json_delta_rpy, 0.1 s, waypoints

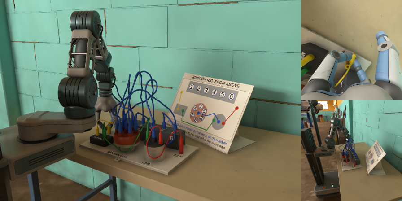R 422 32 30, 1 6 -100, 99 -17 0, 7, tips 0 -12 157, 98 0 156, 0 14 157, -98 0 155. Base. Camera -455 -994 529, 73 62 -27, 64 -77 -2

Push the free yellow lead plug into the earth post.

{"arm": {"position": {"x": 1.0, "y": 3.0, "z": 7.4}, "rotation": {"roll": -0.5, "pitch": 0.2, "yaw": 0.0}, "grip": 0.00, "thumb": {"thumb_x": 0.0, "thumb_y": 9.5, "thumb_z": -4.5}, "index": {"index_x": -0.1, "index_y": 0.0, "index_z": 0.1}, "middle": {"middle_x": 0.0, "middle_y": -16.5, "middle_z": -8.5}, "ring": {"ring_x": -0.4, "ring_y": 0.0, "ring_z": 0.1}}, "base": {"forward": 0.2, "left": 0.0, "turn_left": 0.0}}
